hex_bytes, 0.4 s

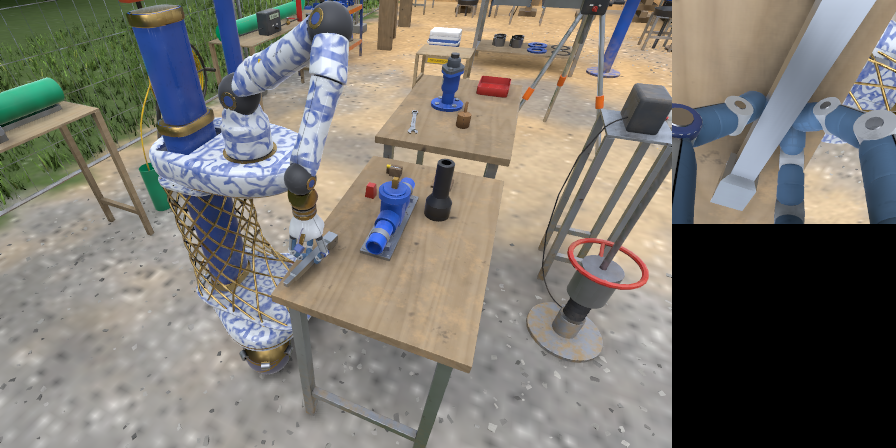R -85 701 714, 3 100 2, -80 1 60, 12, tips 0 -22 146, 9 8 142, -2 8 143. Base. Camera 1433, -1 64 77, 100 2 0

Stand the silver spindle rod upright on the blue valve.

70D7456DD8AC6A1527E8F800800800800800800800800800800800800
